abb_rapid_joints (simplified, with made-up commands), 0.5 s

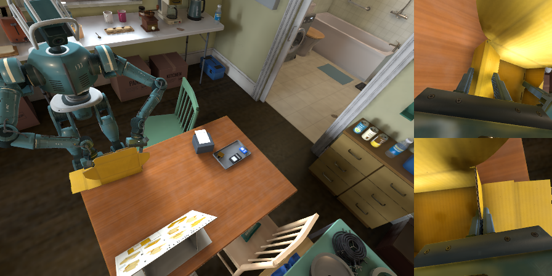R joints 75 19 -108 92 48 -66 -93, 491 -47 18, 40 -1 -92, 2 -100 2, 4. L joints 55 52 -79 105 49 -47 -118, 507 166 59, 48 -32 -82, -8 -94 33, 41. Torso joints 395. Base. Camera 1241 -15 1147, -47 46 -76, 55 82 16
T_ROB_R: MoveAbsJ [74.6,19.2,-108.1,92.2,48.3,-65.9,-92.9], v10, fine, tool0;
T_ROB_R: g_MoveTo 3.7;
T_ROB_L: MoveAbsJ [54.9,51.5,-79.3,105.0,49.2,-46.8,-118.5], v10, fine, tool0;
T_ROB_L: g_MoveTo 41.4;
Set_torso [394.9];
Set_base [0.0,0.0,0.0];

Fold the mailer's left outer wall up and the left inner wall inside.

T_ROB_R: MoveAbsJ [73.8,19.6,-108.6,92.1,47.6,-63.6,-93.8], v20, fine, tool0;
T_ROB_R: g_MoveTo 0.3;
T_ROB_L: MoveAbsJ [56.6,44.1,-83.7,103.6,37.4,-61.4,-115.3], v60, fine, tool0;
T_ROB_L: g_MoveTo 33.7;
Set_torso [393.3];
